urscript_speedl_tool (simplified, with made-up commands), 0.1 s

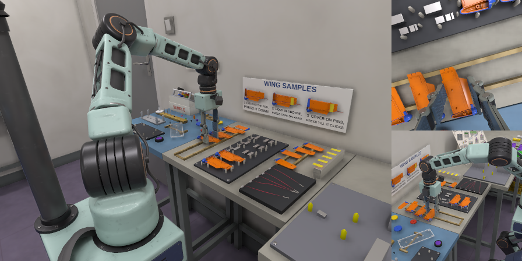R 31 404 915, 0 100 0, -76 0 -65, 42. Base. Camera 423, -3 38 92, 100 7 0

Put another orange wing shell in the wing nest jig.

speedl(in_tool([0.021, 0.009, -0.090, 0.00, 0.00, 0.00]), a=5)
rq_move(181)
set_base([0.000, 0.000, 0.00])
